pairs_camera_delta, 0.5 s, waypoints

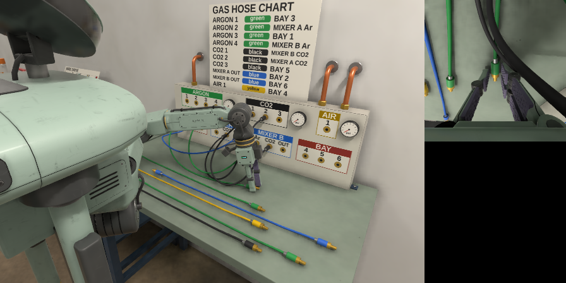R 140 144 889, 22 92 33, 34 -38 86, 24. Base. Camera 519, -1 -91 -41

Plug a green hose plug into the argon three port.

position x=-20 y=-2 z=+6 | base forward=+0 left=+0 turn_left=+0.0
